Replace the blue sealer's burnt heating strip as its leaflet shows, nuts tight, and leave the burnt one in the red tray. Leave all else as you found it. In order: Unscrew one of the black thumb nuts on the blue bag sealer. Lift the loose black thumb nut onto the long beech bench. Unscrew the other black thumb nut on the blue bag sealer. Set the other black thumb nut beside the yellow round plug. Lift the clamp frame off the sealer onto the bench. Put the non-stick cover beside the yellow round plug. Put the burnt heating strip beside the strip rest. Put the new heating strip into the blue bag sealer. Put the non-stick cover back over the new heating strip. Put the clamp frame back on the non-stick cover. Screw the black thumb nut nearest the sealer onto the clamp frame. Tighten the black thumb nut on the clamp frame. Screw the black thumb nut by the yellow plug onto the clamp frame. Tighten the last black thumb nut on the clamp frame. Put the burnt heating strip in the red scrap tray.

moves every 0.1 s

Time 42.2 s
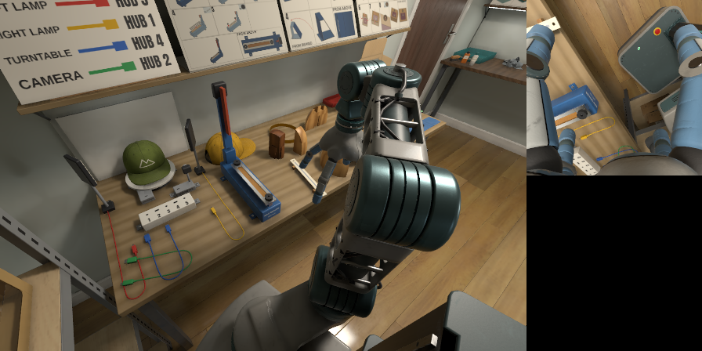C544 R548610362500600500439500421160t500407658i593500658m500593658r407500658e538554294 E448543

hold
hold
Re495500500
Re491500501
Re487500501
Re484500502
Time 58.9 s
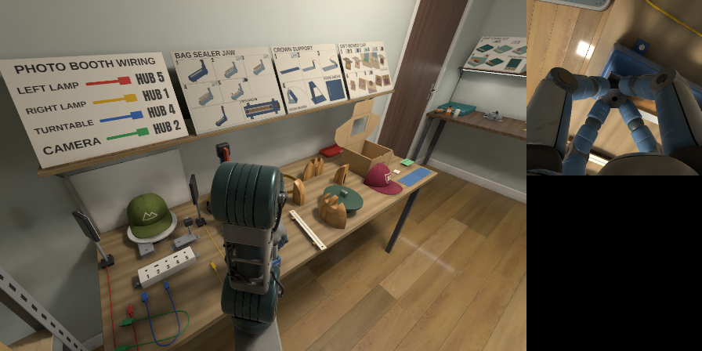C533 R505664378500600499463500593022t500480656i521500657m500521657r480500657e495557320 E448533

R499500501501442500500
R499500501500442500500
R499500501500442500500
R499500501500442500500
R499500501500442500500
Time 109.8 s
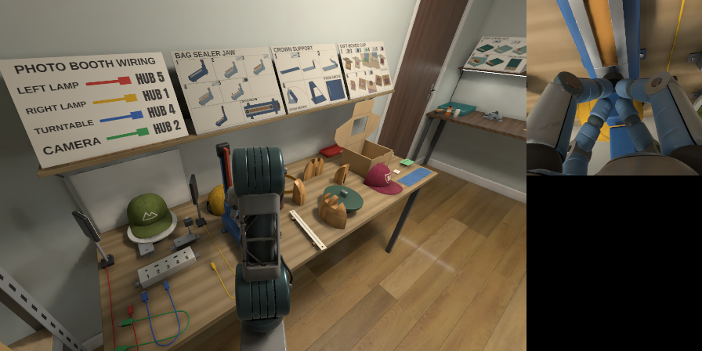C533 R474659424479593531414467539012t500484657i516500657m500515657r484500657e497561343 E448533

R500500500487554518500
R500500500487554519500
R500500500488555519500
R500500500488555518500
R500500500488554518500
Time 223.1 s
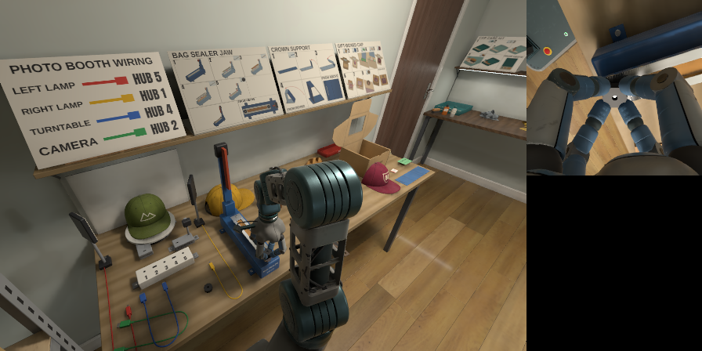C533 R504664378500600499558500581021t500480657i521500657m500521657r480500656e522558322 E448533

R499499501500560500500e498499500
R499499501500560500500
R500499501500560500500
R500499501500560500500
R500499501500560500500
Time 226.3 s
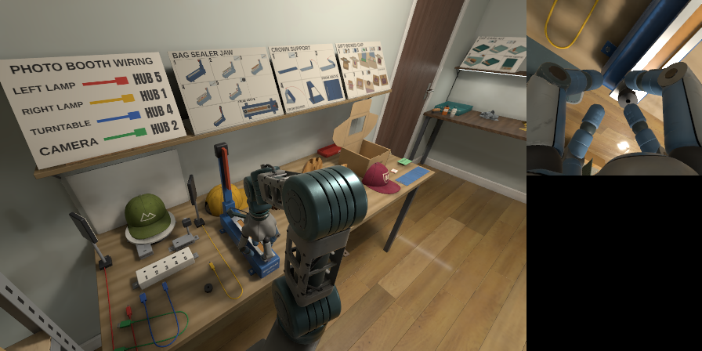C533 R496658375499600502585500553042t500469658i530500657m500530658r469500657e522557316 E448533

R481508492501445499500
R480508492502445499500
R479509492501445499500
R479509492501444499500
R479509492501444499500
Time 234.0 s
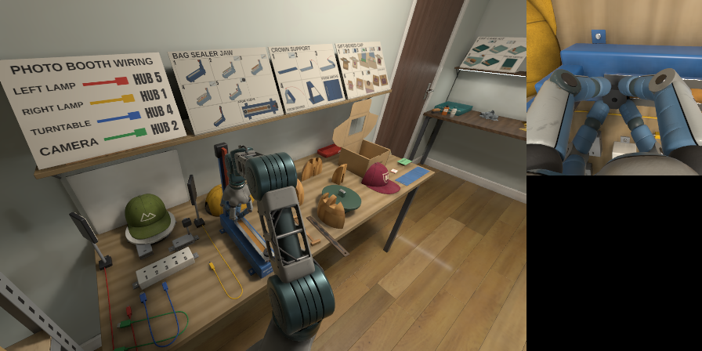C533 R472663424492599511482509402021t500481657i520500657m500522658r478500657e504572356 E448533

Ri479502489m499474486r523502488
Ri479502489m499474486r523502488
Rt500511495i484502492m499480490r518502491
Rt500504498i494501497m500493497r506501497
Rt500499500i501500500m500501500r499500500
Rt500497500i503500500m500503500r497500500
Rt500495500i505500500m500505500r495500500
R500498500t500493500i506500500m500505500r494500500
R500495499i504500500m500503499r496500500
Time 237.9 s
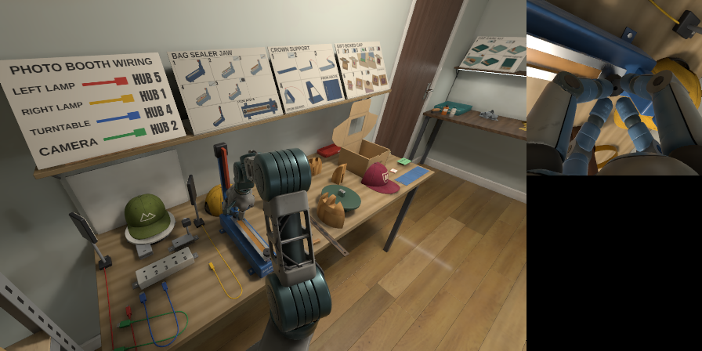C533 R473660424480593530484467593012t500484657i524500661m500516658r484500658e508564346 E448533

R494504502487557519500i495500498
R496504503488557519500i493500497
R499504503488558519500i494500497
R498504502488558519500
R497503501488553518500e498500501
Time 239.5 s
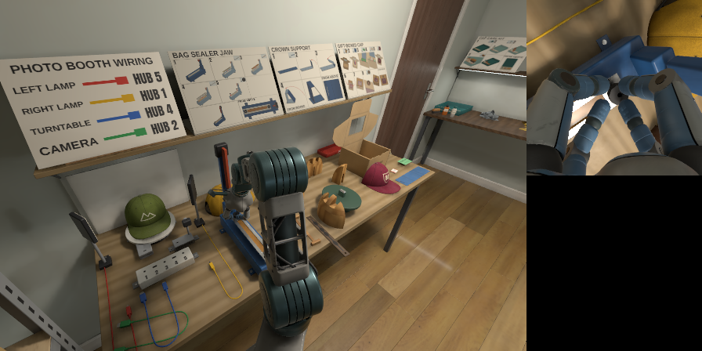C533 R471659420479593530555486582023t500479658i521500658m500521657r479500658e507562342 E448533

R500500500513444482500
R500500501513444481500
R500500500513443481500
R500500500512443481500
R500500500512444482500e506503502
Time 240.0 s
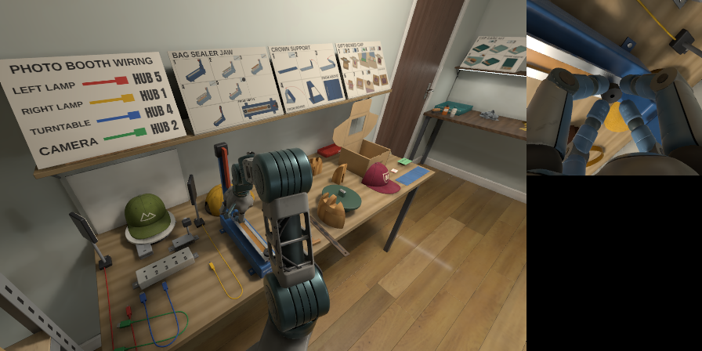C533 R471659420479593530452463579024t500478658i522500658m500522658r478500658e508563342 E448533

R499500500513444482500
R500500500513444482500
R500500500513444481500
R500500500513443481500
R500499500513443482500
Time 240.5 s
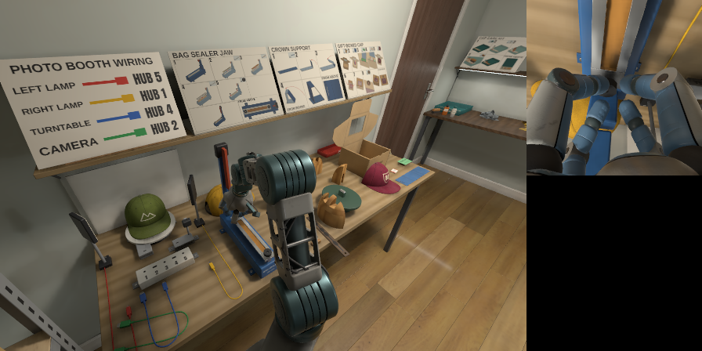C533 R471660420479593530402482488024t500478658i522500658m500522658r478500658e510564343 E448533

R500500500513444482500
R499500500513444482500
R500500500513444481500
R500500500513444481500e504504499
R500500500513444482500
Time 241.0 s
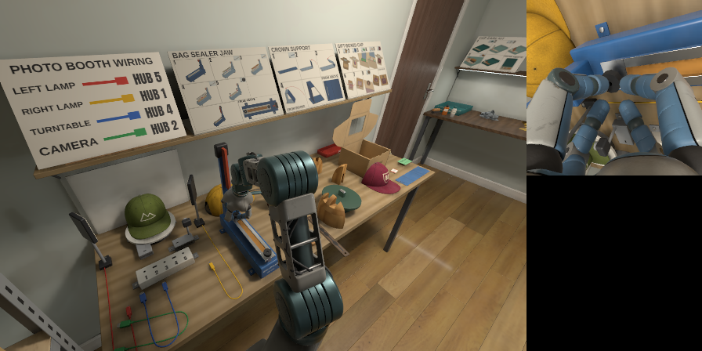C533 R471660420479593530462521410024t500478658i522500658m500522658r478500658e512565343 E448533

R500500500512447483500
R497504503508466489500
R495508507502491497500
R496506506495521507500
R496505503490544515500
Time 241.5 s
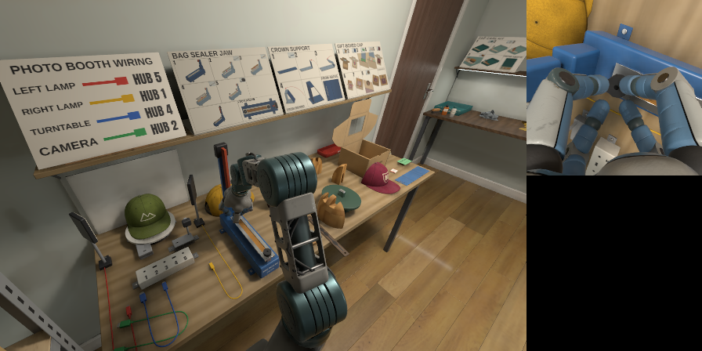C533 R471660423479593530501531405024t500478658i522500657m500522658r478500658e511566345 E448533

R496505501488555518500
R495505499487557519500
R495505500487557520500
R496505500487557520500i504500503
R498503500487557520500e500500502
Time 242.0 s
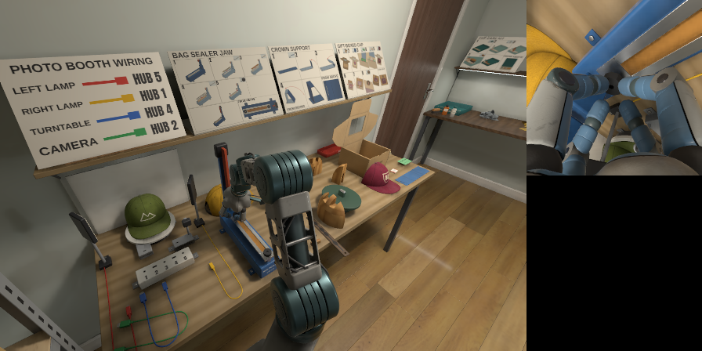C533 R470660423479593531414498450025t500478658i521500656m500522658r478500658e509565345 E448533

R499505499486557519500
R499506497485557520500t500501499
R497507497485557520500i499500500
R496507497486557520500i499500499
R495507498486557520500t500497502
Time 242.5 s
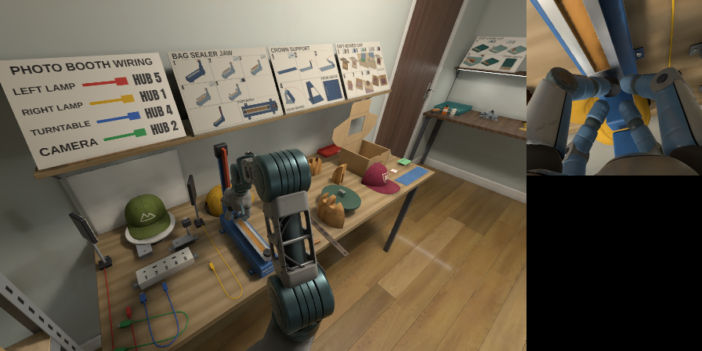C533 R471660423480593531421466551022t500481655i523500658m500522658r478500658e508564345 E448533

R495506499486557520500
R498504501487557520500t500497502e498501502
R499504499487557519500t500499501e499501502
R499506497486557519500
R497507497486557520500t500501499
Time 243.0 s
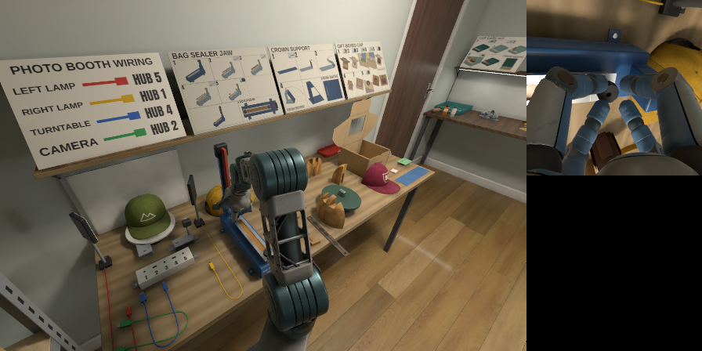C533 R471660423480593532517472594026t500476658i522500657m500522658r479500656e506564345 E448533

R496507497486556521500
R495507498486556520500r497500502
R495505499487553519500r495500503
R498501496492534512500r493500504
R504496493497513505500r495500503
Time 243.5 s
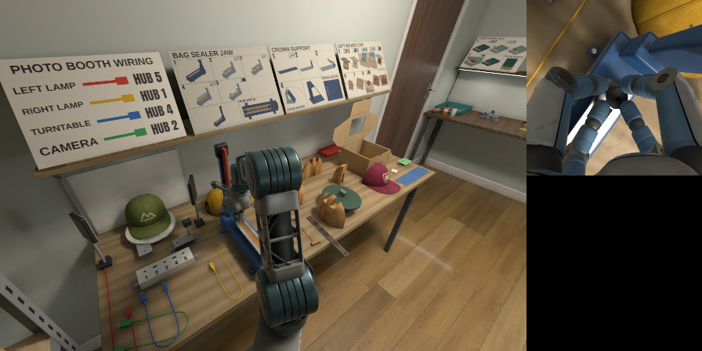C533 R470661422479593530589505546027t500478657i522500657m500524658r478500658e504563344 E448533

R504497493r498500500
R502497498500501501500r501500499
hold
hold
hold
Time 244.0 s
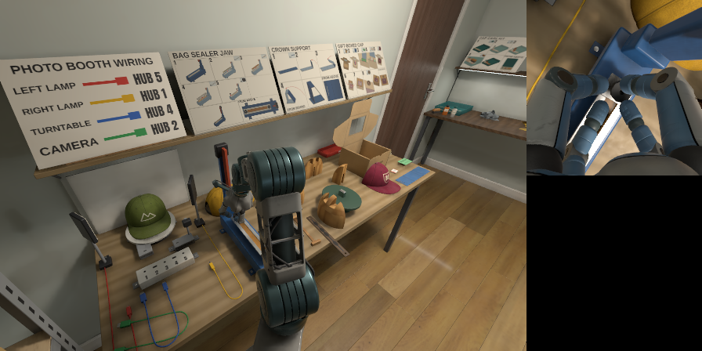C533 R471660420479593530590507543026t500478657i522500657m500522658r477500658e505562342 E448533

hold
R500500500505477492500
R500500500511454485500
R500500500513444482500
R500500500513444482500
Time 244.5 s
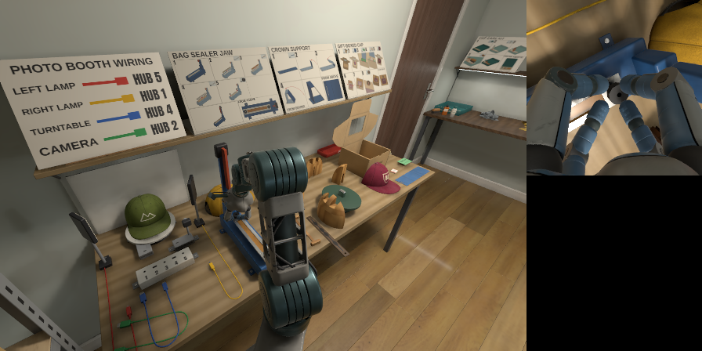C533 R471660420479593530546482587026t500478657i522500657m500522658r477500658e506562342 E448533

R500500500513444481500e507503501
R499500500513443481500
R500500499512443481500
R499500500512444482500
R500500500513444482500
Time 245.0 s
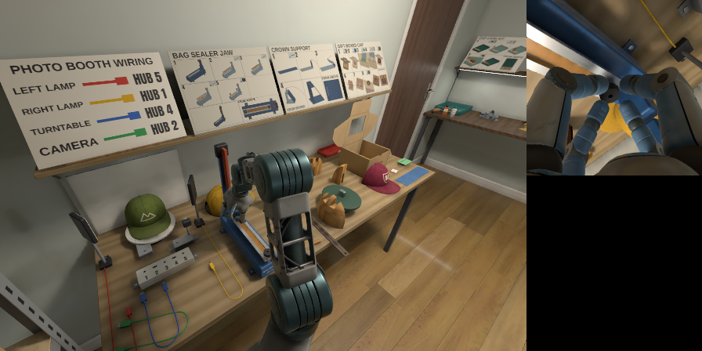C533 R471660420479593530443463573026t500478657i522500657m500522658r477500658e509563343 E448533

R501500500513443482500
R500500500513443481500
R499500500513444481500
R500500499513444482500
R500500499513444482500
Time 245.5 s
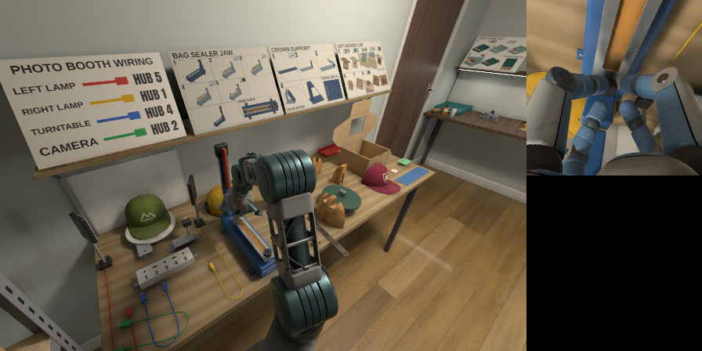C533 R471660420478593530404485477026t500478657i522500657m500522658r477500658e510564343 E448533

R500500500513444481500
R500500500513444481500e504504500
R500500500513444481500
R501500500513444482500
R499500500513443482500
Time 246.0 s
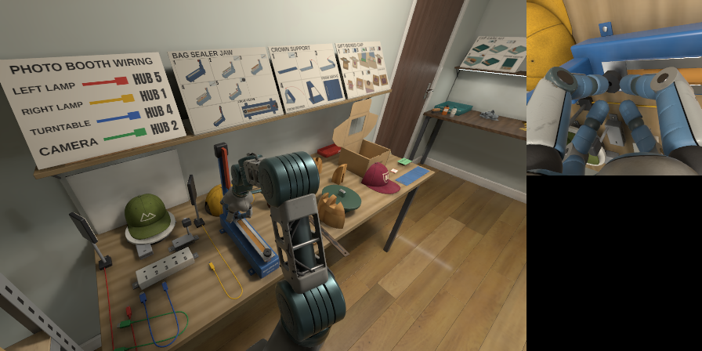C533 R471660420479593530472524407026t500478657i522500657m500522658r477500658e512565343 E448533

R499501501512447483500
R498504504508467489500
R495507507502491497500
R495506506495521507500
R496504503490544515500
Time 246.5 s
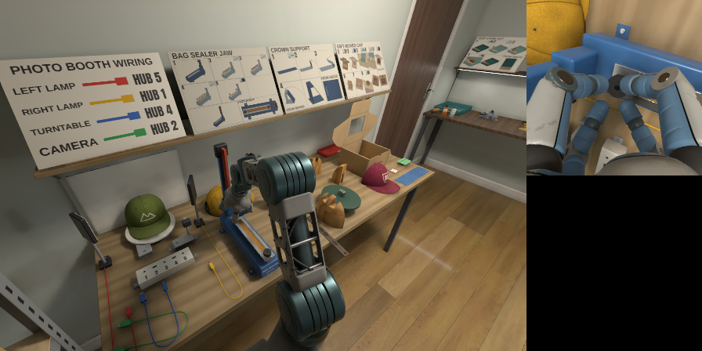C533 R471661423479593530491529405026t500478657i522500657m500522658r477500657e510566345 E448533

R496505501487554518500
R496504499487557519500e498501502
R496504499487557519500i502500502
R497504500487557520500i503500503
R498502501487557520500
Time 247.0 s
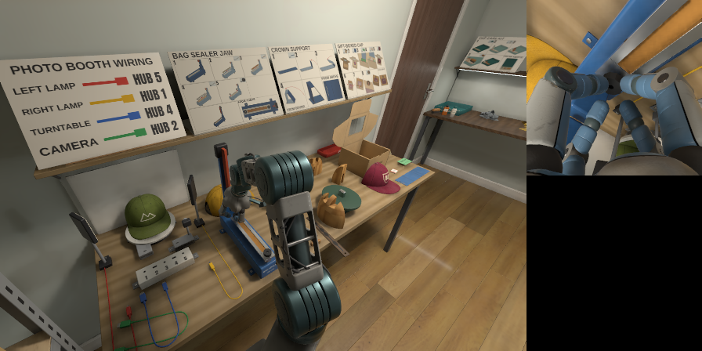C533 R470661423479593531409493459026t500477657i523500658m500522658r478500657e509566345 E448533

R498504499486557519500
R499506498486557519500t500501501i499500500
R498507497486557519500i499500499
R496507497485557520500
R494507498486556520500t500497502e498502503
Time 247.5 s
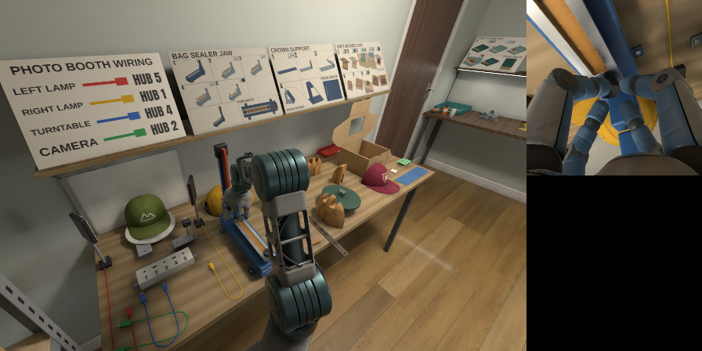C533 R471661423480593530428465560022t500481656i522500658m500522658r478500657e507564345 E448533

R495506499487556520500t500496503
R498503501487557520500t500496502
R499504499486557520500
R499506498486557519500t500500499
R498507496486557519500t500501499
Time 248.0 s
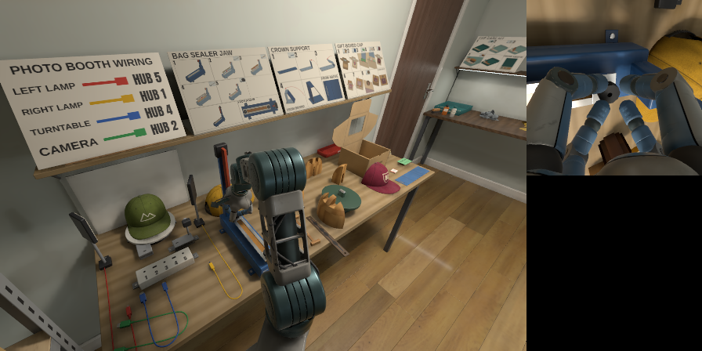C533 R471661423480593531528475593026t500477658i522500657m500522658r480500656e506563345 E448533

R496507497486556520500r499500502
R495506498486556520500
R495505499488553519500r496500504
R499501497492534512500r493500505
R504496492496513505500e507497493
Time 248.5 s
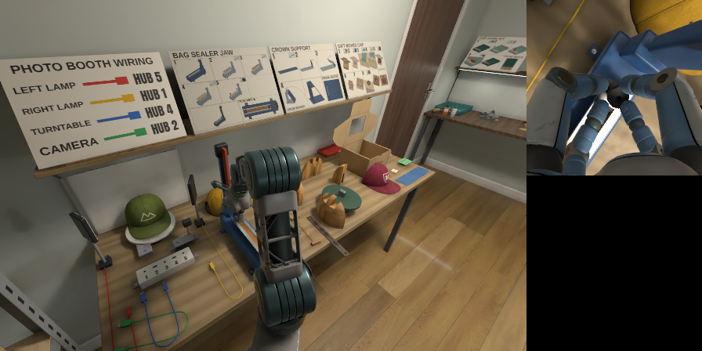C533 R471661422479593530590506544028t500477658i522500657m500524658r477500659e504562344 E448533

R504497493r499500500
R502497497
Rr501500498
Rr501500499
hold
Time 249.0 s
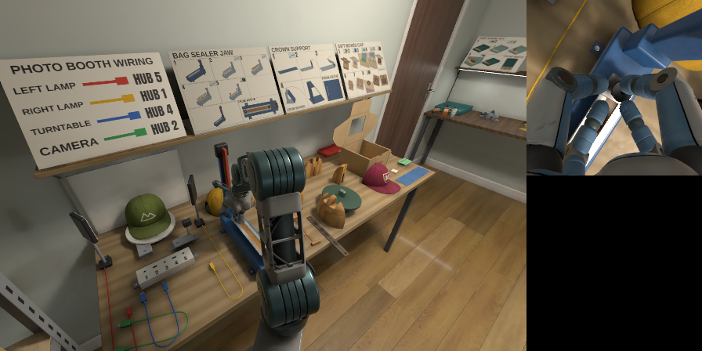C533 R471660420479593530590506543026t500477658i522500657m500522658r478500658e505562343 E448533

hold
R500500500506477493500
R500500500511454485500
R500500500513445482500
R500500500513444482500
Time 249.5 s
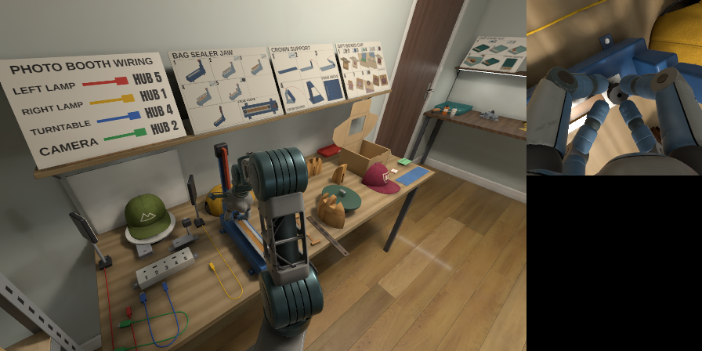C533 R471660420479593530546482587026t500477658i522500657m500522658r478500658e507562342 E448533

R500500500513443481500
R500500500513443481500
R500500500512444481500
R500500500512444482500e506503501
R500500500513444482500
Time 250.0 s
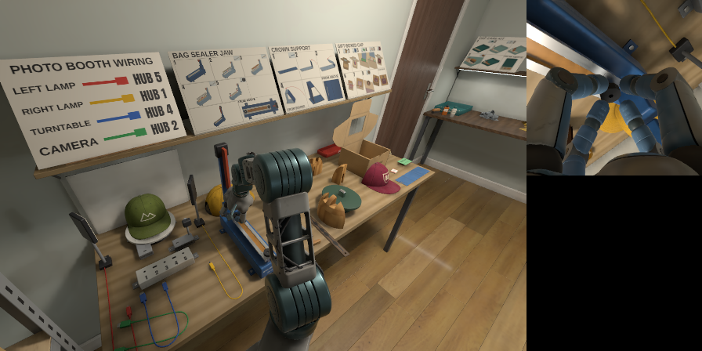C533 R471660420479593530443463573026t500477658i522500657m500522658r478500658e509563343 E448533

R500500500513444482500
R499500500513443481500
R500500500513443481500
R501500500513444482500
R500500500513444482500
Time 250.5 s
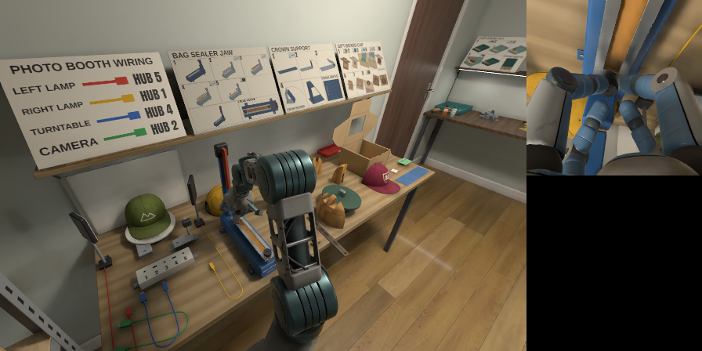C533 R471660420478593530404485477026t500477658i522500657m500522658r478500658e510564343 E448533

R499500500513444481500
R500500500513444481500
R500500499513444482500e505504500
R500500500513444482500
R501500500513443481500
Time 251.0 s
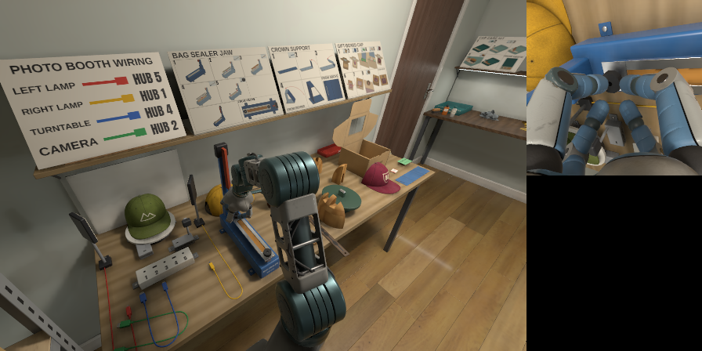C533 R471660420479593530472524407026t500477658i522500657m500522658r478500658e512565343 E448533

R499500501512447483500
R497505504508467489500
R496508506502491497500
R495506505495521507500
R496504503490544515500
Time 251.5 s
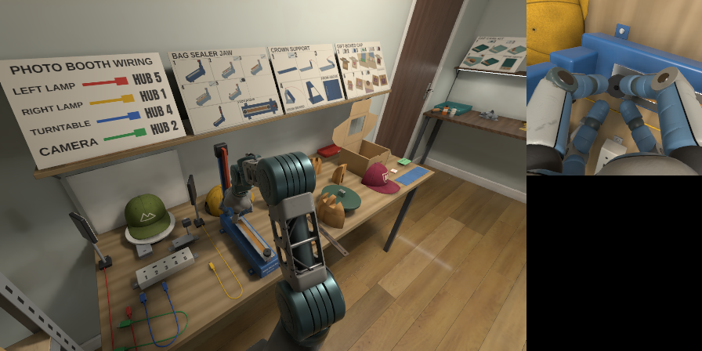C533 R471661423479593530491529405026t500477658i522500657m500522658r478500658e510566345 E448533

R496505501488554518500
R495504499487557519500
R495504499487557520500e498501502
R496504501487557520500i504500503e499501502
R499503501487558520500e498500502
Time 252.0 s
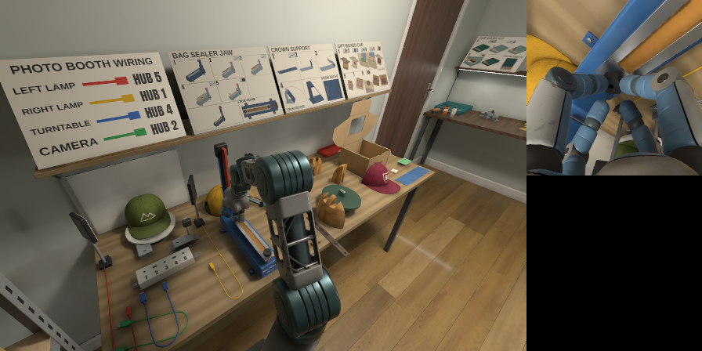C533 R470661423479593531409493459026t500477658i522500658m500522658r478500658e509566345 E448533

R499504499486558519500t500501500i502500502
R499506497485557519500
R498507496485557520500i499500500
R496507497486557520500i498500499
R494507498486556520500
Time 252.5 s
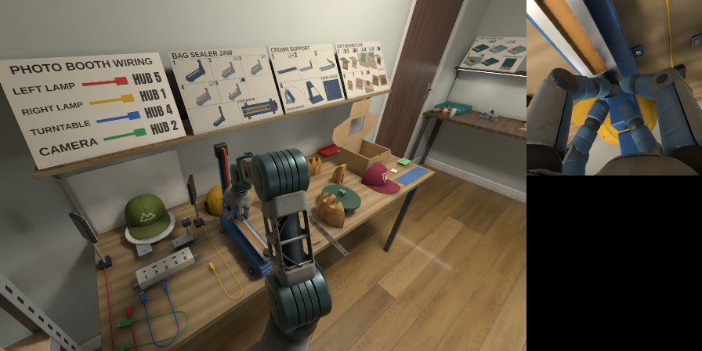C533 R471660423480593531427465559021t500482655i523500658m500522658r478500658e507564345 E448533

R495507499486556520500t500496503i499500499e498501504
R497506501487557520500t500494503e499501503
R500504499487558520500t500496502
R499506498486558520500
R497507497486557520500t500500499
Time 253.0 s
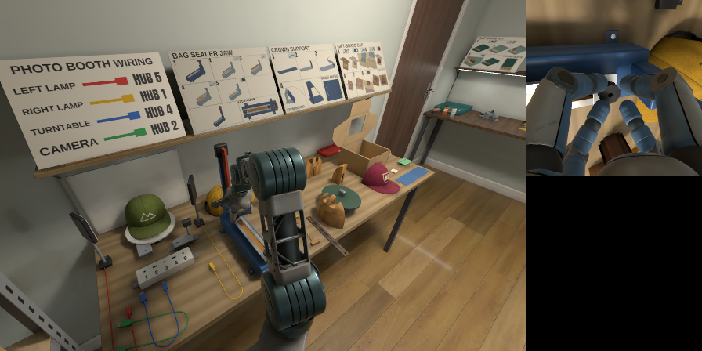C533 R471661423480593531527475593027t500476659i522500658m500522658r480500656e506563345 E448533

R496507498486557520500t500502499
R495507499486557520500
R495505499487553519500r495500504
R498501496492534512500r493500504
R503496492497513505500
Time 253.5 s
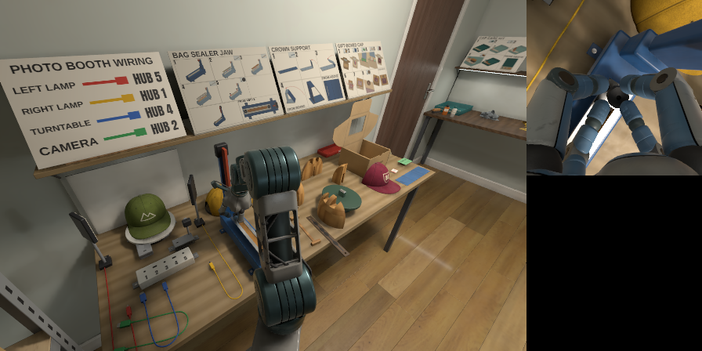C533 R471661421480593530590505544026t500478658i522500658m500523658r478500658e504562344 E448533

R504496493r497500501
R502497497500501501500r500500499
Rr501500499
hold
Rr501500500
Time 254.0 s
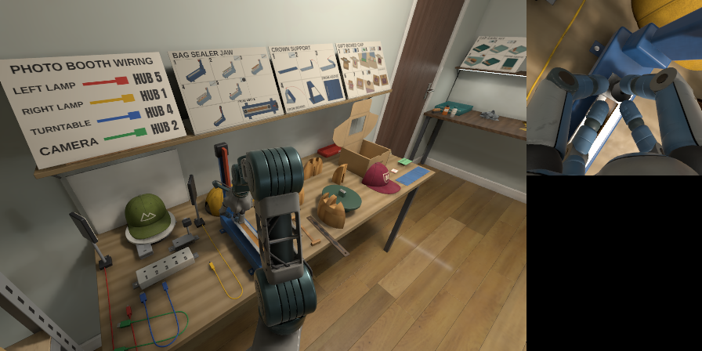C533 R471660420479593530590506543025t500478658i522500658m500522658r477500658e505562342 E448533

R500500501503488496500
R500500501508466489500e506502502
R500500500511449484500
R500500499512444482500
R499500500513444481500
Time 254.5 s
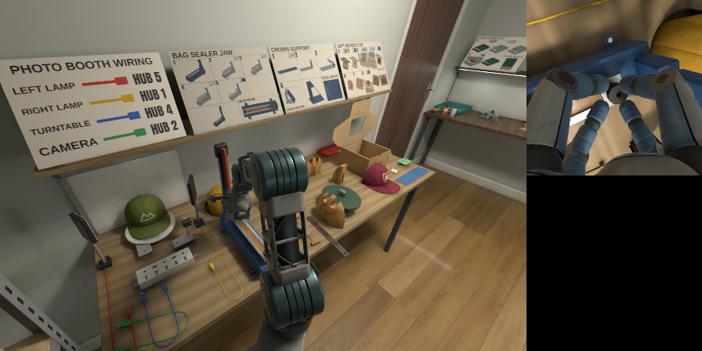C533 R471660420479593530536479591025t500478658i522500658m500522658r478500658e507562343 E448533

R499500500513444481500
R501500500513443482500
R500500500513443482500
R500500500513444482500
R499500500513444481500
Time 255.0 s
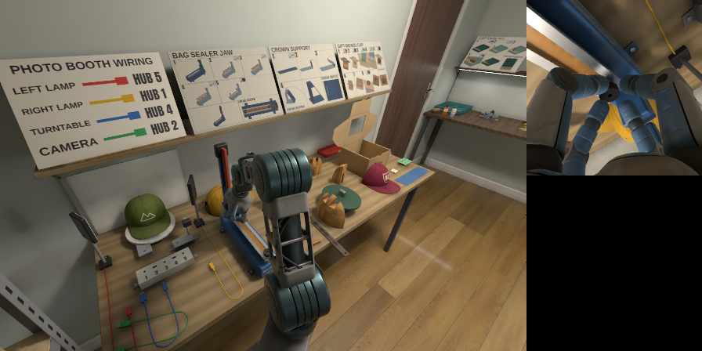C533 R471660420479593530435463566025t500478658i522500658m500522658r478500658e508563343 E448533

R500500500513444481500e506504501
R500500500512443481500
R501500499512443482500
R500500500513444482500
R500500500513444482500
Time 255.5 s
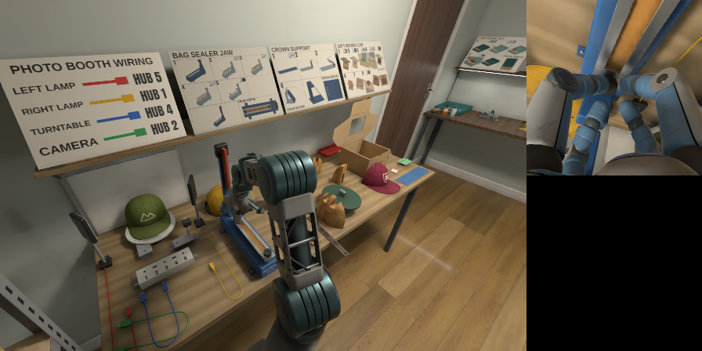C533 R471660420479593530406489467025t500478658i522500658m500522658r478500658e511564343 E448533

R500500500513444481500
R500500500513444481500
R500500500513443482500
R500500500513443482500
R500500500513444482500
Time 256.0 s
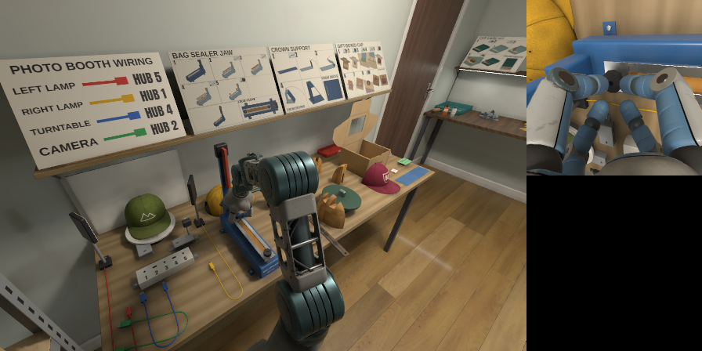C533 R471660420479593530483527405025t500478658i522500658m500522658r478500658e511565343 E448533

R498502502510456486500
R496506506505478493500
R495508507499507502500
R496505504493534511500e498503504
R496505501489550517500e499502502
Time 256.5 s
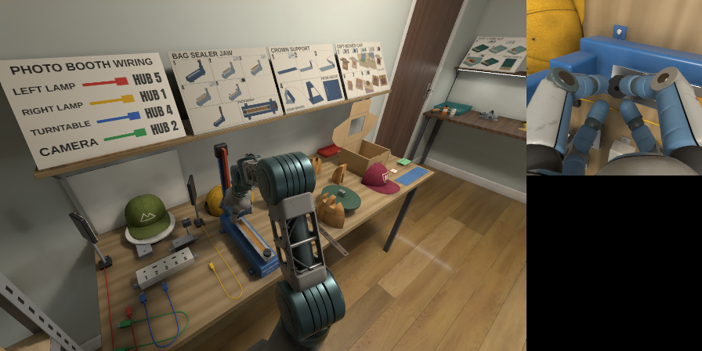C533 R471661423480593531481527406025t500478658i521500656m500522658r478500658e510566345 E448533

R495505499487556519500i501500501
R495505499486557520500
R495505500486557520500i504500503
R498504501487557520500i504500503
R498504500487557519500i504500503
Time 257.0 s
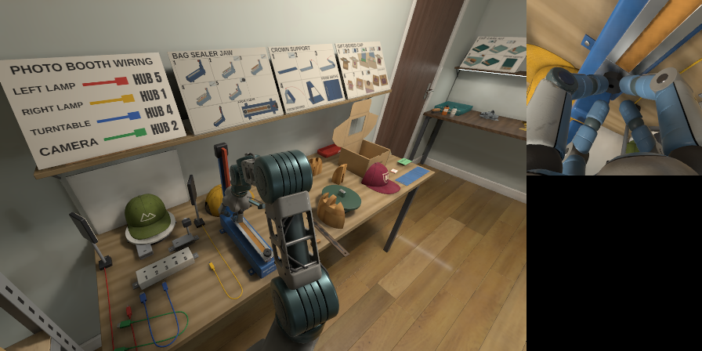C533 R470661423479593532406489468026t500478658i522500658m500522658r478500658e509565345 E448533

R499505498486558519500i503500502
R498507496485557520500i501500500
R497508496485557520500i499500499e499502503
R495508498486557520500i498500499
R495507499486557520500t500497502i498500499
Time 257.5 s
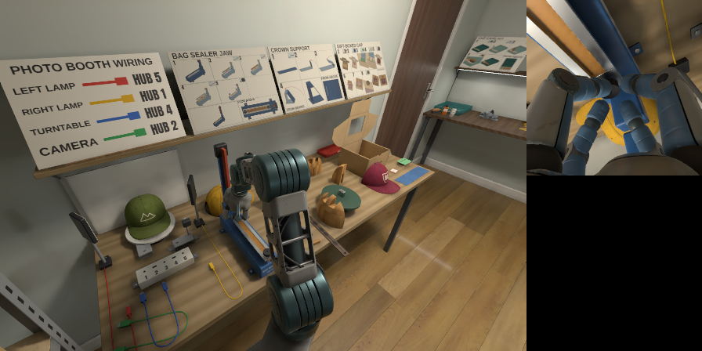C533 R470661423480593531435464567021t500482655i523500658m500522658r478500658e507564345 E448533

R495507500486557520500t500495503
R498505501487557520500t500495502
R499505498487557520500
R498506497486557520500t500499500
R496507496485556520500t500501499
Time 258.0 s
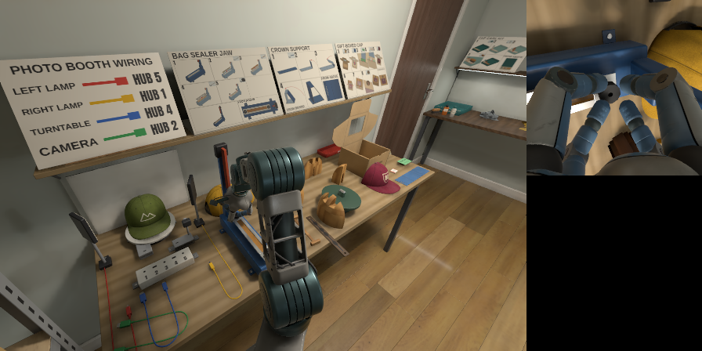C533 R471661423480593531538478590027t500476658i522500658m500522658r480500656e505563345 E448533

R495507497486556520500t500502499
R495507499487557520500e497501503
R497504498490545516500r494500504
R502499495494523509500r493500505
R504496493r492500504
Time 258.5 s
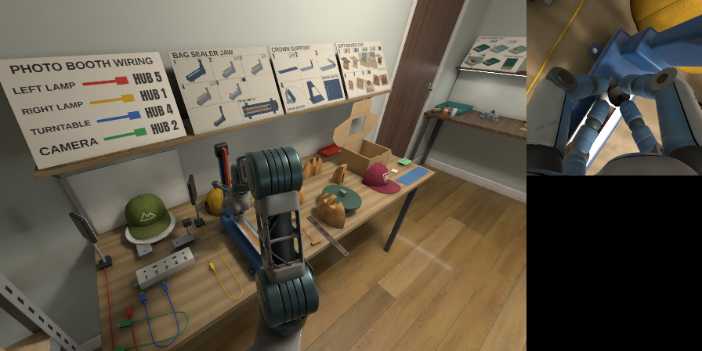C533 R471661421479593530590506543027t500478657i522500658m500524658r478500658e505562344 E448533

R503497495r498500501
Rr501500499
hold
hold
Rr501500499
hold
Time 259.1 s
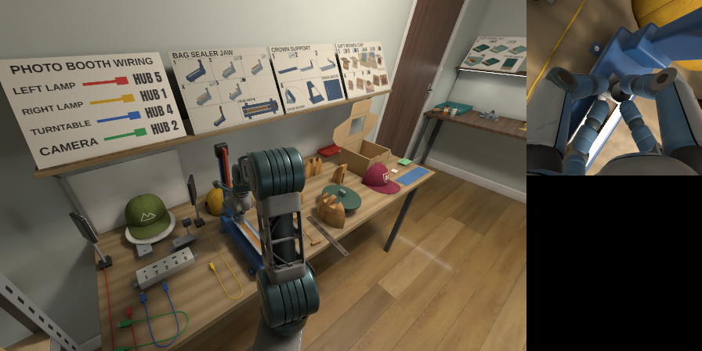C533 R471660420479593530590507543026t500478657i522500658m500522658r478500658e505562343 E448533

R500500501500490496500t500496500i505500500m500504500r496500500
R501500503500472488500
R501501506499459483500t500496500i504500500r496500500
R500501507498454483500
R501501507497453485500
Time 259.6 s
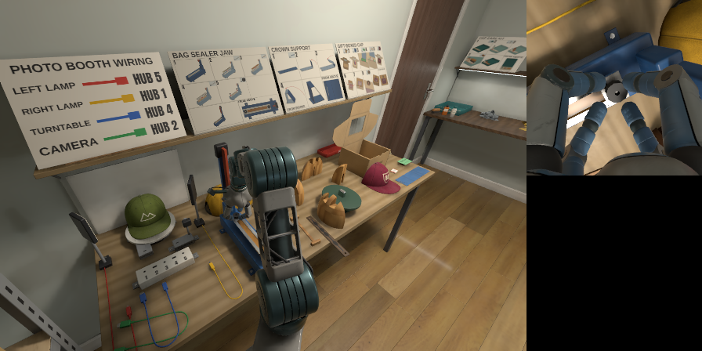C533 R472661422486598517549491587034t500473657i527500658m500526658r474500658e503565349 E448533

R501501506496452487500
R500503505496462490500
R499506503498481495500
R500507501
R500507501
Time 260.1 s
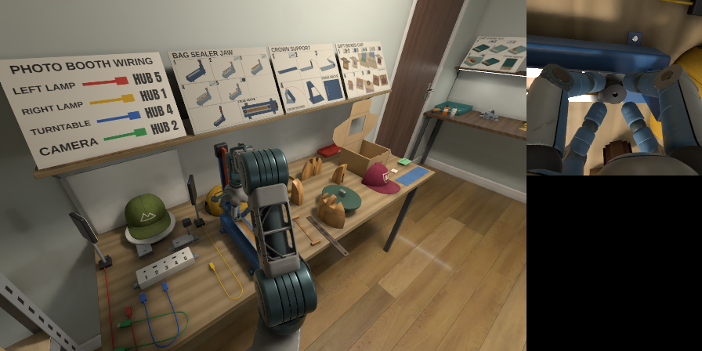C533 R472663424492599508506492599034t500473657i527500658m500526658r473500658e499569356 E448533

R500506501
hold
R500501500
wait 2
Rt500505500i494500500m500494500r505500500
hold
